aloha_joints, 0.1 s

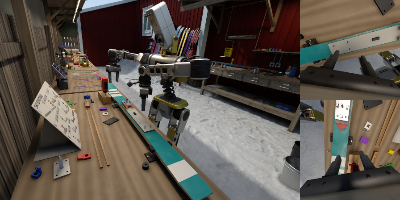R joints 124 87 -114 133 -82 95 -52, 300 -323 229, 1 1 -100, 99 15 2, 56. L joints 100 38 -103 122 -87 80 -140, 350 113 176, 0 0 -100, -68 -74 0, 65. Torso joints 459. Base. Camera 862 703 515, -64 -68 -36, -74 67 6
[1.748, 0.672, -1.795, 2.130, -1.517, 1.401, -2.446, 0.59, 2.163, 1.512, -1.996, 2.314, -1.434, 1.650, -0.915, 0.51, 0.459, 0.000, 0.000, 0.000]

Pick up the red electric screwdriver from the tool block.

[1.748, 0.671, -1.795, 2.129, -1.517, 1.402, -2.446, 0.59, 2.188, 1.599, -1.921, 2.148, -1.436, 1.800, -0.956, 0.51, 0.459, 0.000, 0.000, 0.000]
